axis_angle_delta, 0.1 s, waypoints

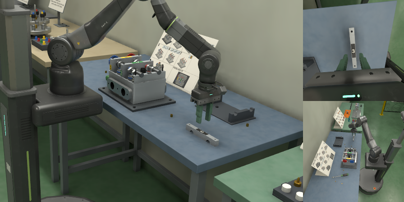R 383 -515 80, 0 0 -100, -100 1 0, 36. Base. Camera -646 -1530 695, 57 74 -36, 81 -59 5

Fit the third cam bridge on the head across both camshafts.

position: 0.0 0.0 -1.1; rotation: 0.02 -0.08 1.00 0.5
base: 0.0 0.0 0.0
